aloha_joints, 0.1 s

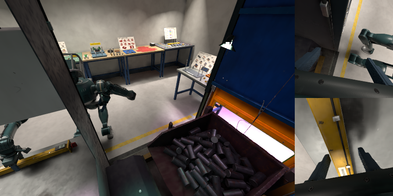R joints 88 32 -77 56 72 -101 -81, 609 -318 746, 3 -17 -98, 98 21 -1, 68. L joints 64 63 -21 126 116 -102 -9, 330 213 897, 13 -51 -85, -97 -24 0, 110. Torso joints 137. Base. Camera 1157 410 1548, -77 21 -60, 26 97 0
[1.118, 1.097, -0.365, 2.193, 2.031, -1.786, -0.161, 1.00, 1.534, 0.567, -1.338, 0.982, 1.252, -1.768, -1.414, 0.61, 0.137, 0.000, 0.000, 0.000]

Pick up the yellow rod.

[1.117, 1.098, -0.364, 2.194, 2.031, -1.786, -0.161, 1.00, 1.476, 0.581, -1.339, 0.991, 1.235, -1.712, -1.412, 0.61, 0.137, 0.000, 0.000, 0.000]
